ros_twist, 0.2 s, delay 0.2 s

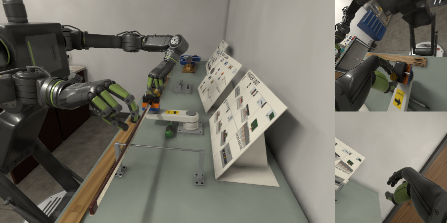R 540 -366 269, 72 -8 -69, 68 -9 72, 20, tips 15 29 124, 23 64 125, 7 65 125, -10 40 66, -22 39 59. L 517 100 169, 0 0 -100, 69 72 0, 24, tips 16 -28 124, 24 -66 125, 7 -67 126, -10 -43 56, -22 -42 51. Base. Camera 673 -737 470, -12 90 -42, 99 14 1

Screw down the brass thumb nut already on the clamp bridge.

right_twist: {linear: {x: 0.000, y: 0.000, z: 0.000}, angular: {x: 0.00, y: 0.00, z: 0.00}}
right_gripper: {position: 0.020}
right_thumb: {thumb_x: 0.000, thumb_y: 0.000, thumb_z: 0.000}
right_index: {index_x: 0.000, index_y: 0.000, index_z: 0.000}
right_middle: {middle_x: 0.000, middle_y: 0.000, middle_z: 0.000}
right_ring: {ring_x: 0.000, ring_y: 0.000, ring_z: 0.000}
right_little: {little_x: 0.000, little_y: 0.000, little_z: 0.000}
left_twist: {linear: {x: -0.003, y: -0.001, z: 0.004}, angular: {x: -0.02, y: -0.02, z: 2.05}}
left_gripper: {position: 0.027}
left_thumb: {thumb_x: -0.005, thumb_y: 0.003, thumb_z: 0.000}
left_index: {index_x: 0.000, index_y: 0.000, index_z: 0.000}
left_middle: {middle_x: 0.000, middle_y: 0.000, middle_z: 0.000}
left_ring: {ring_x: 0.000, ring_y: 0.007, ring_z: 0.022}
left_little: {little_x: 0.001, little_y: 0.010, little_z: 0.025}
cmd_vel: {linear: {x: 0.000, y: 0.000}, angular: {z: 0.00}}
